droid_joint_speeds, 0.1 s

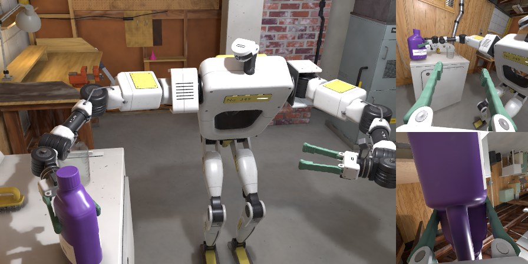R joints -37 107 53 59 8 45 96, 767 -663 165, 84 49 -25, -50 87 0, 98. L joints 122 25 -92 57 7 89 -87, 651 50 236, -51 -86 0, -86 51 0, 100. Torso joints 336. Camera 1567 -473 837, -87 16 -46, 17 99 2

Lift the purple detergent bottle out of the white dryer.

[0.03, 0.00, -0.02, 0.01, -0.03, 0.00, -0.01, 0.29, 0.00, 0.00, 0.00, 0.00, 0.00, 0.00, 0.00, 0.19, 0.000]
